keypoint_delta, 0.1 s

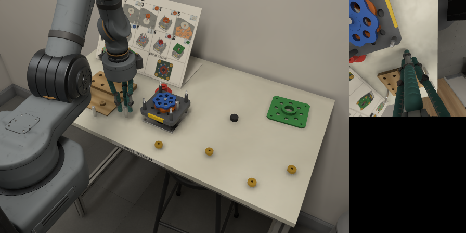R -167 732 823, 0 100 0, -5 0 -100, 24. Base. Camera 781, 0 69 73, 100 0 0

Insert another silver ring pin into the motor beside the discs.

R500500500499500483501500517
